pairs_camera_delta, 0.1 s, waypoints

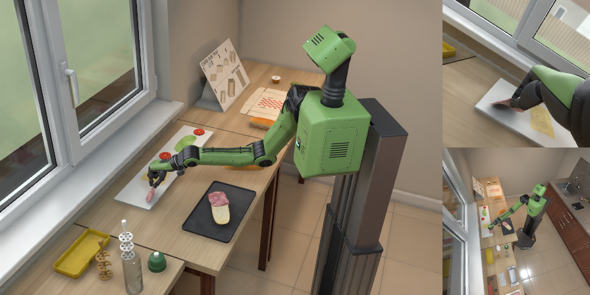R -278 149 1947, -33 79 51, -90 -43 9, 0, tips 15 37 126, 16 52 126, 6 44 68, -10 41 61. Base. Camera 1281, 2 -84 -55

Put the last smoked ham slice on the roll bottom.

position x=-1 y=-22 z=-14 rotation rx=-0.1 ry=-1.9 rz=+2.0 thumb thumb_x=+1 thumb_y=+8 thumb_z=-2 index index_x=+1 index_y=-7 index_z=-2 middle middle_x=+0 middle_y=+0 middle_z=+0 ring ring_x=+0 ring_y=+0 ring_z=+0 | base forward=+0 left=+0 turn_left=+0.0
